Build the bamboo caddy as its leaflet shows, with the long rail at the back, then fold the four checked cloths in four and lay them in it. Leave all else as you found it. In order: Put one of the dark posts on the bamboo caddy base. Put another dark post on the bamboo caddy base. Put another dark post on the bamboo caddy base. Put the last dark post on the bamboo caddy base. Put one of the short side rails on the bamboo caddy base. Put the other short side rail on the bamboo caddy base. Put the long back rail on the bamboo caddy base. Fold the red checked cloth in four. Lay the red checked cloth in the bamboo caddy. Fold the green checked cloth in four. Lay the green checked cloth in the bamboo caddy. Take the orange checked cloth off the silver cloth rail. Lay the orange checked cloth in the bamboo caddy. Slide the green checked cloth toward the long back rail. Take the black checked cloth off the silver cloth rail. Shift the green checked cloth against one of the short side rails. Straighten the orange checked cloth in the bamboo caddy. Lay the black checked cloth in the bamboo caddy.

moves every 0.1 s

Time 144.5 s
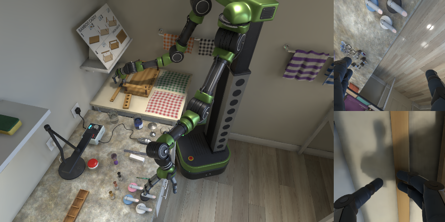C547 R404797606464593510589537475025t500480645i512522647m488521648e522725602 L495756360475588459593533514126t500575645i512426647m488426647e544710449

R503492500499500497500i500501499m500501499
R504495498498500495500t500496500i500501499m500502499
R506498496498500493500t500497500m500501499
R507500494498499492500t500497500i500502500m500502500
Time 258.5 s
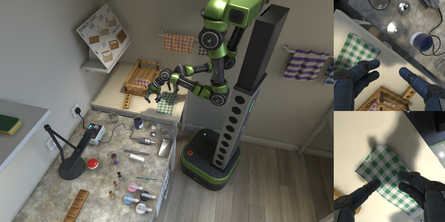C547 R514785570494600501561505421030t500476645i512523646m488523646e609727583 L480767523490599507406493467034t500526646i512475647m488475647e582725492

R491503488498522498500 L474488487504480499500t500501500
R492504487499522498500 L474488487504481499500
R492504487499522498500 L475489486505481499500i500499500m500499500
R492505487499522499500 L477490485506481500500
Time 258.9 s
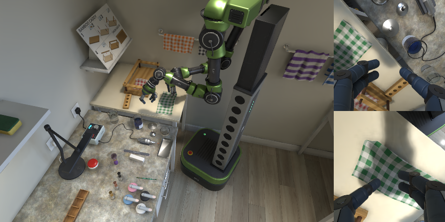C547 R511787566496600501541502409030t500476645i512523646m488523646e601724580 L472763519489599510415496448036t500527646i512474647m488474647e573727497

R492504487499522499500 L479492483506482500500t500501500
R492504487498522499500 L480493481507482501500
R492504487498522499500 L481495479507482501500i500499500m500499500
R493505487498522499500 L482496478507482501500
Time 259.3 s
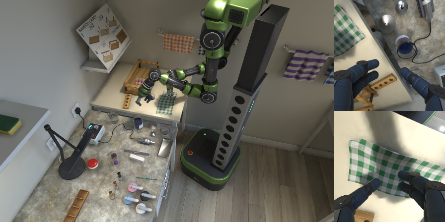C547 R508789561498600500515500401030t500476645i512523646m488523646e592721576 L464761512486598516428501430037t500528646i512473647m488473647e567728499

R493505487499522498500 L483496478507482501500t500501500i500499500
R493506487499522498500 L483496478507482501500
R493508488499521498500 L484496479508482501500i500499500m500499500
R494516490498519499500 L485496480507483501500
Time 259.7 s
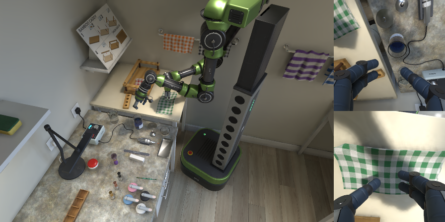C547 R505791557499600499492499400030t500476645i512523646m488523646e583716572 L458760506482596520443507418039t500529646i512473647m488473647e562728501

R496523494499516500500 L486496482506485501500
R499525497499513500500 L489497485505487501500
R501523499499509500500 L492497489504490500500
R502515500 L495498493
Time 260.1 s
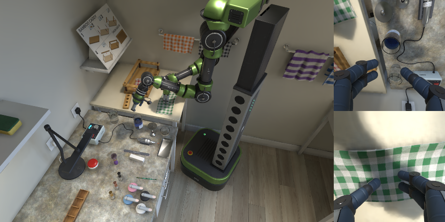C547 R504798556500600498479498402030t500476645i512523646m488523646e576712570 L454760502478595523454511412039t500529646i512472647m488472647e558728501

hold
hold
R501500500
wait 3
R501501500
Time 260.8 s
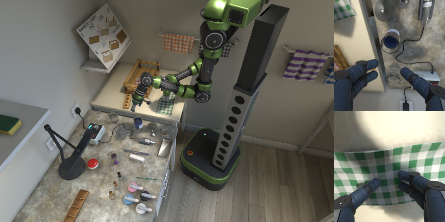C547 R504800556499600497477497403030t500476645i512523646m488523646e575711569 L454759501478595523456512411039t500529646i512472647m488472647e557728501

R501502500
R501503500
R501504500
R501504500
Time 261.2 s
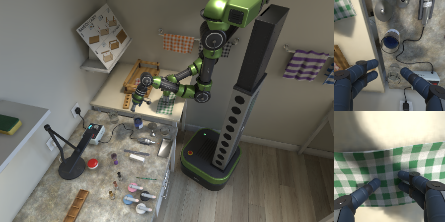C547 R504801556499600497477497403030t500476645i512523646m488523646e574710569 L454759501478595523456512411039t500529646i512472647m488472647e557728501

R502504500
R502504500
hold
L501499500
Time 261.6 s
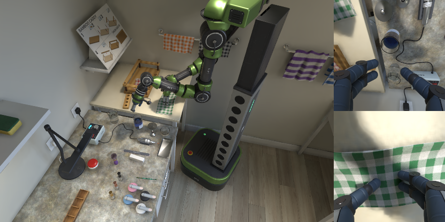C547 R504802556499600498477498403030t500476645i512523646m488523646e574710569 L454759501478595523456512411039t500529646i512472647m488472647e557728501

hold
R502503501t500499501
hold
Rm500501501
Ri500501501
hold
Rm500501500
Rt500503501i500496500m500496500
Rt500504500i500495500m500495500
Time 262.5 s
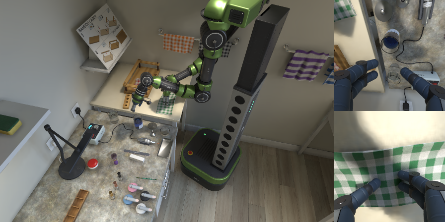C547 R504801556499600498477498403029t500476645i512523647m488523647e574710569 L454759501478595523456512411039t500529646i512472647m488472647e557728501

Rt500505500i500494500m500495500
Rt500505500i500494500m500494500
Rt500505500i500495500m500495500
Rt500505500i500494500m500494500
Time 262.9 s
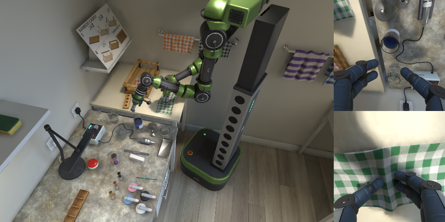C547 R504801556499600498477498403019t500481645i512517647m488517647e574710569 L454759501478595523456512411039t500529646i512472647m488472647e557728501

Rt500499500i500494500m500494500
Ri500494500m500494500
Rt500498500i500494499m500494499
Ri500494499m500494499
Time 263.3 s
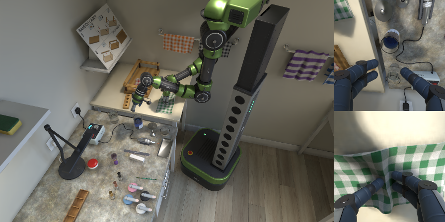C547 R504801556499600497477497403013t500481645i512512647m488511647e574710569 L454759501478595523456512411039t500529646i512472647m488472647e557728501

Ri500494500m500494500
Ri500495500
Ri500495500m500495500
Ri500495500m500495500
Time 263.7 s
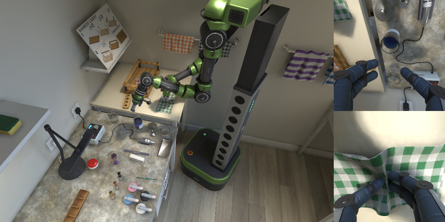C547 R504801556499600497477497403008t500481645i512507647m488505647e574710569 L454759501478595523456512411039t500529646i512472647m488472647e557728501

Ri500495500m500495500
Ri500495500
Rt500504499i500497499m500498499
Rt500509497i500494497m500494497
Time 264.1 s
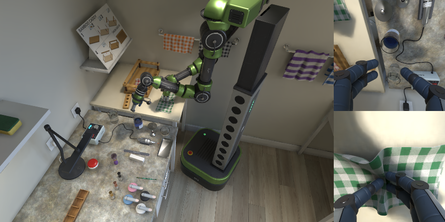C547 R504801556499600497477497403003t500482645i512502646m488500646e574710569 L454759501478595523456512411039t500529646i512472647m488472647e557728501

Rt500513495i500492495m500491495
Rm500492496
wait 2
Rt500510497i500494497
hold
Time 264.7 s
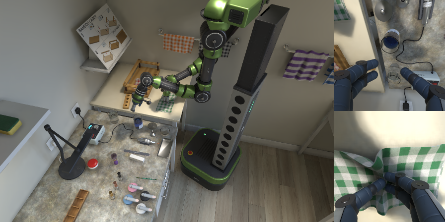C547 R504802556499600498477497403000t500485644i512500645m488498645e574710569 L454759501478595523456512411039t500529646i512472647m488472647e557728501

R503501500
R503495500
R503486501499500500500
R502473501498501501500
